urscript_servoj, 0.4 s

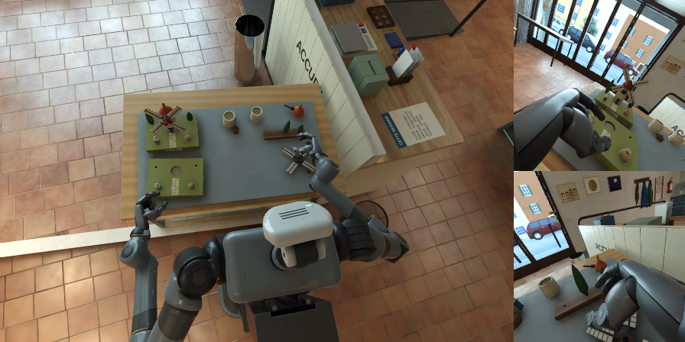R joints -14 51 -24 123 -6 -37 118, 525 -230 102, 48 61 -63, 78 -63 -1, 45, tips 17 16 124, 26 77 125, 6 77 124, -13 40 67. L joints -66 38 12 128 -28 15 137, 329 359 141, 57 -70 -43, -77 -64 1, 16, tips 17 -23 123, 26 -69 125, 6 -44 74, -13 -40 66. Torso joints 745. Base. Camera 32 136 1184, 33 -14 -93, -15 -98 10
servoj([-0.2435, 0.8918, -0.4181, 2.1554, -0.1105, -0.6443, 2.0548]) # right
rq_move(135) # right
set_thumb([0.017, 0.016, 0.124]) # right
set_index([0.026, 0.077, 0.125]) # right
set_middle([0.006, 0.077, 0.124]) # right
set_ring([-0.013, 0.040, 0.067]) # right
servoj([-1.1564, 0.6670, 0.2154, 2.2289, -0.4815, 0.2688, 2.3944]) # left
rq_move(212) # left
set_thumb([0.017, -0.023, 0.123]) # left
set_index([0.026, -0.069, 0.125]) # left
set_middle([0.006, -0.044, 0.074]) # left
set_ring([-0.013, -0.040, 0.066]) # left
set_torso([0.745])
set_base([0.000, 0.000, 0.0000])

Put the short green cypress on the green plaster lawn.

servoj([-0.1766, 0.7616, -0.3345, 1.9600, -0.1894, -0.6296, 2.1340]) # right
rq_move(134) # right
set_index([0.026, 0.078, 0.124]) # right
set_middle([0.006, 0.078, 0.124]) # right
servoj([-1.1580, 0.6660, 0.2166, 2.2297, -0.4814, 0.2699, 2.3944]) # left
set_middle([0.006, -0.044, 0.075]) # left
set_ring([-0.013, -0.040, 0.067]) # left
set_base([0.000, 0.000, -0.0001])
